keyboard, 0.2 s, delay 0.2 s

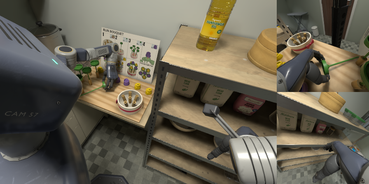R 274 413 180, -3 99 17, 86 -7 51, 96, tips 15 -12 123, 21 106 124, 4 106 125, -13 107 122, -28 104 102. L -195 651 681, -42 89 -15, -46 -7 88, 52, tips 15 -14 125, 24 -80 125, 6 -80 125, -10 -40 64, -21 -39 58. Base. Camera 699, 2 72 69, 100 -3 0

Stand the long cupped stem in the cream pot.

L> d1 r14 x16 thumb 0 -1 0 ring 0 0 -1 little 0 -1 -1
